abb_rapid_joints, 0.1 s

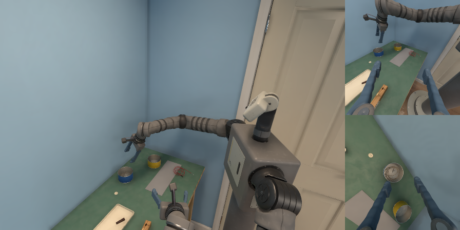R joints 77 37 -73 93 91 -116 -134, 668 -245 187, 41 -21 -88, 58 -69 44, 70. L joints 16 38 0 131 -110 98 -67, 399 124 270, 12 -91 -40, -99 -10 -8, 124. Camera 404 704 887, 1 -92 -39, -100 -3 6
T_ROB_R: MoveAbsJ [77.4,37.0,-73.2,92.9,91.3,-115.5,-134.1], vmax, fine, tool0;
T_ROB_R: g_MoveTo 69.8;
T_ROB_L: MoveAbsJ [16.2,38.0,0.5,130.7,-109.8,98.2,-67.3], vmax, fine, tool0;
T_ROB_L: g_MoveTo 124.0;

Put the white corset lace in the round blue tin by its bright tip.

Stop;
